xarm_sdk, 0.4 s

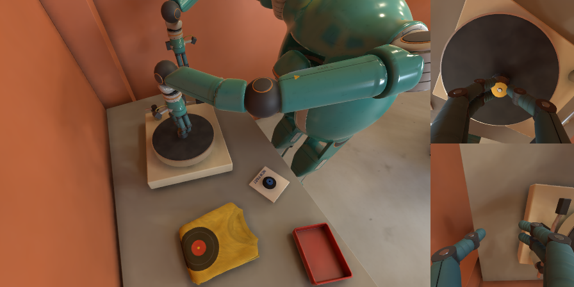R 421 -401 923, -1 -1 -100, 0 100 -1, 56, tips 0 -37 146, 12 36 147, -12 36 147. L 522 -95 872, 0 0 -100, 32 -95 0, 15, tips 0 14 145, 12 -17 146, -12 -18 146. Base. Camera 573 472 1447, -19 -60 -78, -93 37 -5
right.set_servo_cartesian([421.5, -401.0, 922.6, -179.4, -0.5, -179.9])
right.set_gripper_position(375)
right.move_thumb(0.0, -37.2, 145.7)
right.move_index(11.5, 35.5, 146.8)
right.move_middle(-11.5, 35.5, 146.8)
left.set_servo_cartesian([522.4, -94.8, 871.6, 179.9, -0.1, 18.9])
left.set_gripper_position(98)
left.move_thumb(0.0, 14.2, 144.8)
left.move_index(11.5, -17.0, 146.1)
left.move_middle(-11.5, -18.0, 146.1)
base.move(0.0, 0.0, 0.0)

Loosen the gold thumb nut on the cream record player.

right.set_servo_cartesian([421.6, -400.8, 922.7, -179.4, -0.5, -179.9])
right.set_gripper_position(380)
right.move_thumb(0.0, -37.1, 145.7)
right.move_index(11.5, 35.9, 146.8)
right.move_middle(-11.5, 35.9, 146.8)
left.set_servo_cartesian([524.5, -91.8, 872.6, 179.6, 0.1, 72.4])
left.set_gripper_position(2)
left.move_thumb(0.0, -24.8, 116.6)
left.move_index(11.5, 17.0, 128.1)
left.move_middle(-11.5, 15.4, 128.6)
base.move(-0.1, 0.0, 0.0)
